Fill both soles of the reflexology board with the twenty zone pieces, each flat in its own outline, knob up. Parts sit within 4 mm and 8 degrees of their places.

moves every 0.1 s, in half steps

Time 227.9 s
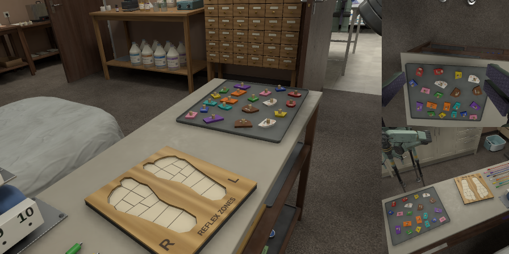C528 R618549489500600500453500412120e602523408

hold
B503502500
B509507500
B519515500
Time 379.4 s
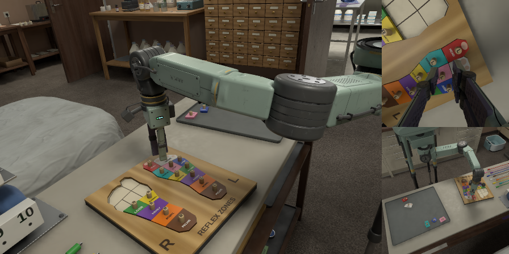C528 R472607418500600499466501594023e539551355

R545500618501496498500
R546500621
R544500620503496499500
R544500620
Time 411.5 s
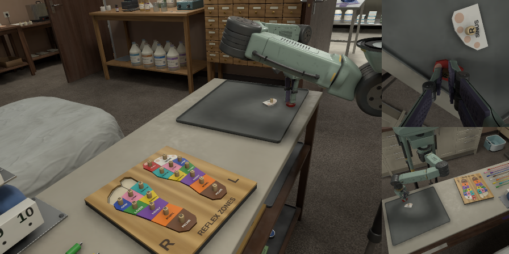C528 R593616512500600500487500599009e530542448

R488456492500504500500
R476440481500508500500
R455446467498518499500
R433466452498526499500
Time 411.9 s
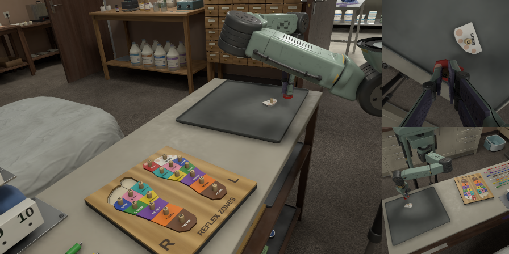C528 R586606507500600500497500600009e528538440

R415484437500532500500e463520398
R407496430499534502500e464530389
R401502428499538502500
R398502426497538501500
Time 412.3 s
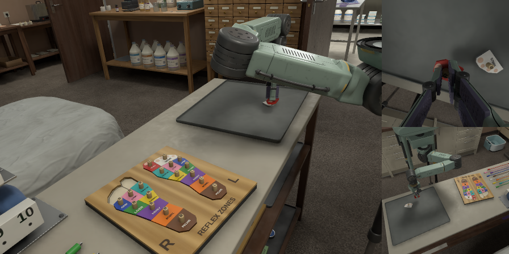C528 R565604491500600501523499597009e521543415

R401500425497538501500
R403500426499538502500
R400502427499538502500
R400502427499538502500e514540401
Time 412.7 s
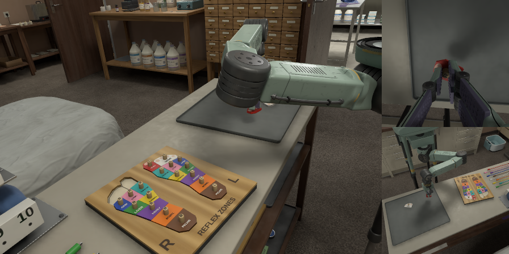C528 R544604475500600500549500587009e522550390

R400500427499538502500e519540411
R401500428500536500500
R398500426500538500500e531514422
R398500426499538502500e536488430
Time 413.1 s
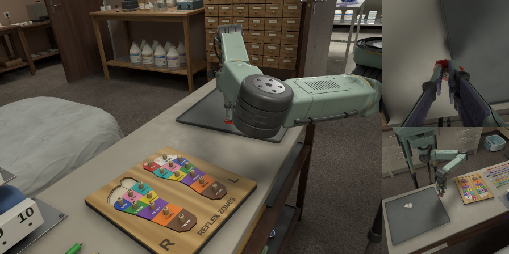C528 R523604459501600501571499571009e527557371

R401500428499538502500e531494444
R400500427499538502500e527510450
R398502426499540502500e523514460
R403500429499538502500e523484470
